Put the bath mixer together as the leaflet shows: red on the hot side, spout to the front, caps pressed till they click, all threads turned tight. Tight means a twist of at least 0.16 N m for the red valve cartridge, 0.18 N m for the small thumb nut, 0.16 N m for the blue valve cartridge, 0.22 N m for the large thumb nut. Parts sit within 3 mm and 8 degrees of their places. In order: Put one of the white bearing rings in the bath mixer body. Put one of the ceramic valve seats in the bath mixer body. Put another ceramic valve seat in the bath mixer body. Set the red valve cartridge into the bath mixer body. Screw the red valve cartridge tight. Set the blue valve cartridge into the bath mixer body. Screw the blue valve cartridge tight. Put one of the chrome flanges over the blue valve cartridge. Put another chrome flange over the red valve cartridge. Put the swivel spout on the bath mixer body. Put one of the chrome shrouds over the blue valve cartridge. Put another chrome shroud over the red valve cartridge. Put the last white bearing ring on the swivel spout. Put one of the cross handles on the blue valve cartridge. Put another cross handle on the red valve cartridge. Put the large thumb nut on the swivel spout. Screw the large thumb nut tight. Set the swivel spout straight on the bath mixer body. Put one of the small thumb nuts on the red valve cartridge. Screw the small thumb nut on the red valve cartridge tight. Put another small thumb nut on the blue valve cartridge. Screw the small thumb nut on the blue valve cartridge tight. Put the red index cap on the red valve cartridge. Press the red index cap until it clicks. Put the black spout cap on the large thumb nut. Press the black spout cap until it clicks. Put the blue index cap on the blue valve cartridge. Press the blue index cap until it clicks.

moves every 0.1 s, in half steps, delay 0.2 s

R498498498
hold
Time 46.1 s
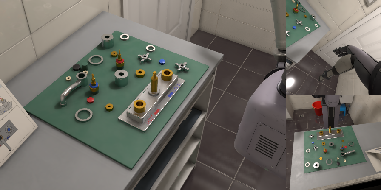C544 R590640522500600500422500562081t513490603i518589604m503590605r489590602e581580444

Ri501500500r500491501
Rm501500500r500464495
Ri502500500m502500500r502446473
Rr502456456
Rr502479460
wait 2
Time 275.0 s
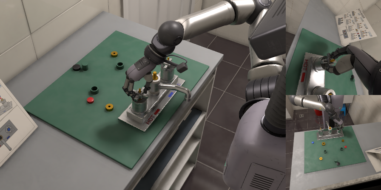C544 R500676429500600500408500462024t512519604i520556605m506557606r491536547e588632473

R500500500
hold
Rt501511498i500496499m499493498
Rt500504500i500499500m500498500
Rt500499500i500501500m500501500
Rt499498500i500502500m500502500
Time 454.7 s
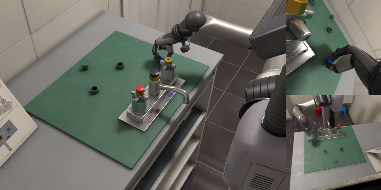C544 R522694493500600500408500538014t513526604i519553605m505552605r492534551e614669470

hold
Rr500501498
hold
hold
R502482484
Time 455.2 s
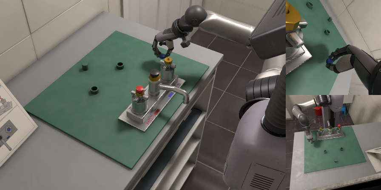C544 R522690494500600500408500538014t513526604i520553605m505552605r492535548e613668470

R503464468t501519493r500501499
R504440446
R503426431498502500500
R504418419
R505414415
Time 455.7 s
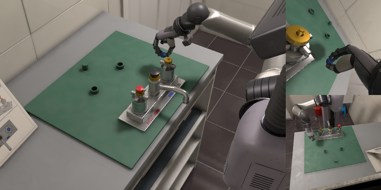C544 R523680485500600500408500539014t513526604i520553605m505552605r492536546e613667471

R507418413500500500500
R506424419
R506444430
R504462446
R502482466
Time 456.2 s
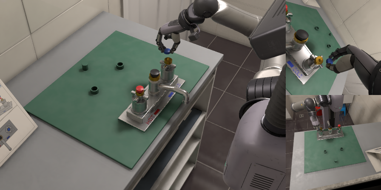C544 R524665468500600500408500539014t513526604i520553605m505552605r492536546e609659473

hold
R499498494
hold
hold
R498498500500502500500
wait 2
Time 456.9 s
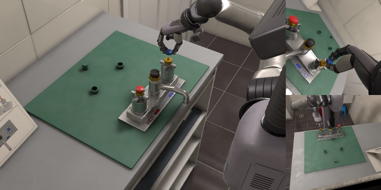C544 R524663465500600500408500539014t513526604i520553605m505552605r492536546e608657473

R500500498
hold
hold
hold
R498508498
R499516496
